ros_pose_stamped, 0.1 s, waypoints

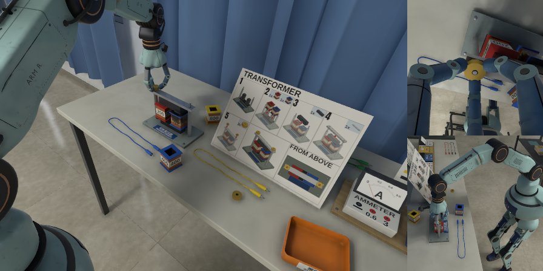R 632 62 962, 1 1 -100, -50 -87 -1, 24, tips 0 -20 145, 17 10 145, -17 9 146. Base. Camera -102 -390 1423, 73 24 -63, 36 -93 5
pose: {position: {x: 0.6317, y: 0.0615, z: 0.9625}, orientation: {x: -0.967, y: 0.256, z: -0.003, w: 0.004}}
gripper: {position: 0.0237}
thumb: {thumb_x: 0.0000, thumb_y: -0.0201, thumb_z: 0.1454}
index: {index_x: 0.0168, index_y: 0.0104, index_z: 0.1453}
middle: {middle_x: -0.0173, middle_y: 0.0094, middle_z: 0.1455}
base: {forward: 0.0000, left: 0.0000, turn_left: 0.000}

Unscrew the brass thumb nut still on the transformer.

pose: {position: {x: 0.6315, y: 0.0615, z: 0.9632}, orientation: {x: -0.996, y: -0.091, z: -0.003, w: 0.004}}
gripper: {position: 0.0086}
thumb: {thumb_x: 0.0000, thumb_y: -0.0031, thumb_z: 0.1374}
index: {index_x: -0.0032, index_y: -0.0026, index_z: 0.1333}
middle: {middle_x: 0.0048, middle_y: -0.0026, middle_z: 0.1325}
base: {forward: -0.0006, left: 0.0000, turn_left: 0.000}
